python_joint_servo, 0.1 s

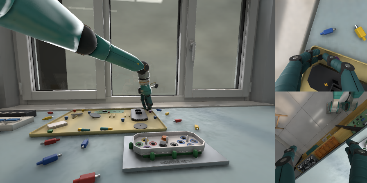R joints 137 102 -72 134 122 -99 -25, 347 -270 237, 0 0 -100, 0 100 0, 126, tips 0 -75 146, 12 74 147, -12 74 147. L joints 114 65 -94 58 -80 60 -107, 722 359 25, 28 0 -96, -56 -81 -17, 7, tips 0 12 145, 12 -10 146, -12 -14 146. Torso joints 318. Base. Head 34 6. Camera 163 52 183, 82 56 -10, 56 -83 0
right.servo_j([2.388, 1.781, -1.264, 2.331, 2.135, -1.734, -0.437])
right.gripper.move(0.126)
right.move_thumb(0.000, -0.075, 0.146)
right.move_index(0.012, 0.074, 0.147)
right.move_middle(-0.012, 0.074, 0.147)
left.servo_j([1.996, 1.127, -1.646, 1.012, -1.399, 1.046, -1.867])
left.gripper.move(0.007)
left.move_thumb(0.000, 0.012, 0.145)
left.move_index(0.012, -0.010, 0.146)
left.move_middle(-0.012, -0.014, 0.146)
torso.move(0.318)
base.move(0.000, 0.000, 0.000)
head.move(0.598, 0.099)

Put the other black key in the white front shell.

left.servo_j([2.020, 1.138, -1.640, 1.019, -1.398, 1.074, -1.867])
left.gripper.move(0.000)
left.move_thumb(0.000, 0.009, 0.144)
left.move_middle(-0.012, -0.010, 0.145)
